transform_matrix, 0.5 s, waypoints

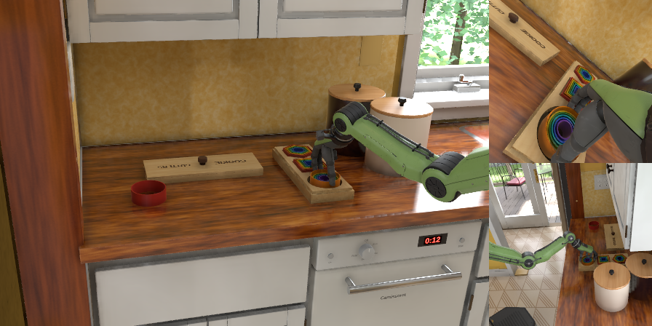R 666 -449 55, -2 -3 -100, 77 -64 0, 78, tips 15 -6 125, 24 87 125, 6 87 125, -10 43 56. Base. Camera 73 922 710, 49 -78 -39, -84 -54 2
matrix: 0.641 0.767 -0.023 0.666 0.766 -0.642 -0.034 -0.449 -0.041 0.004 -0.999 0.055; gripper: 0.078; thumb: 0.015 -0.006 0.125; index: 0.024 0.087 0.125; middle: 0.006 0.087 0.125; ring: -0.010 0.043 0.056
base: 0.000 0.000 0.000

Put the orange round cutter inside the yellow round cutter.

matrix: 0.635 0.772 -0.021 0.666 0.772 -0.635 -0.034 -0.449 -0.040 0.006 -0.999 0.051; gripper: 0.063; thumb: 0.014 0.002 0.126; index: 0.023 0.085 0.126; middle: 0.006 0.080 0.124
